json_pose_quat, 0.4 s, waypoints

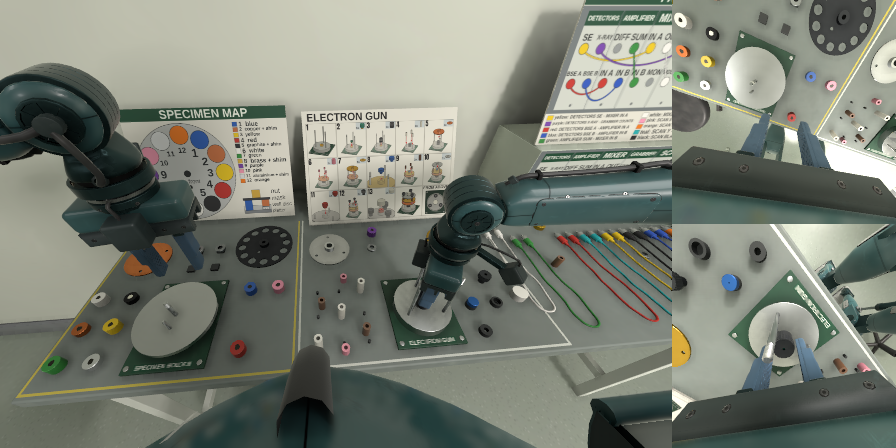R 338 -201 68, 0 1 -100, -87 50 0, 33. L 345 202 191, 0 0 -100, 15 -99 0, 40. Base. Camera 112 -7 465, 73 -6 -68, -9 -100 0
{"right": {"position": [0.338, -0.201, 0.068], "rotation": [0.004, -0.502, 0.865, 0.001], "gripper": 0.033}, "left": {"position": [0.345, 0.202, 0.191], "rotation": [0.002, 0.997, 0.075, 0.001], "gripper": 0.040}, "base": [0.000, 0.000, 0.000]}

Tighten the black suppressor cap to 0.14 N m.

{"right": {"position": [0.339, -0.201, 0.068], "rotation": [0.004, -0.172, 0.985, 0.000], "gripper": 0.000}, "left": {"position": [0.346, 0.202, 0.191]}}
